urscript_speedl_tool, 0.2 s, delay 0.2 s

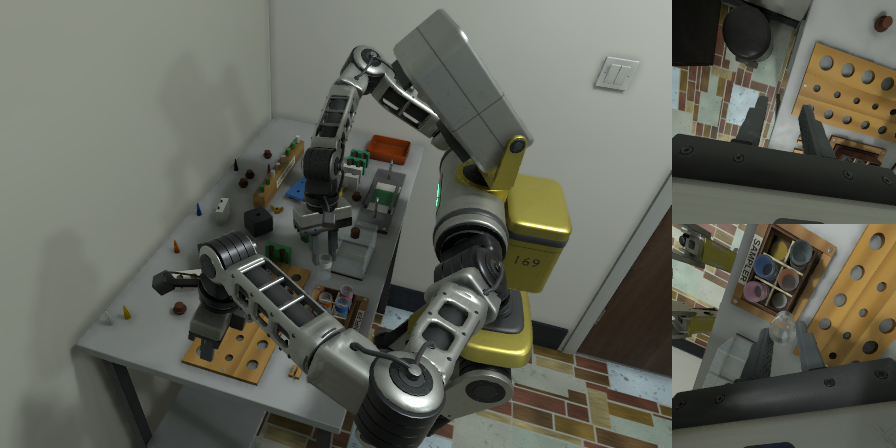R 19 702 734, 8 98 -19, -92 0 -39, 27. L -159 662 477, -20 98 4, 21 0 98, 37. Base. Camera 833, 4 64 77, 100 -6 0

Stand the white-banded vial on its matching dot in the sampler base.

speedl(in_tool([0.002, -0.001, 0.051, 0.01, 0.01, -0.10]), a=5) # right
rq_move(198) # right
speedl(in_tool([0.000, 0.000, 0.000, 0.00, 0.00, 0.00]), a=5) # left
rq_move(168) # left
set_base([0.000, 0.000, 0.00])
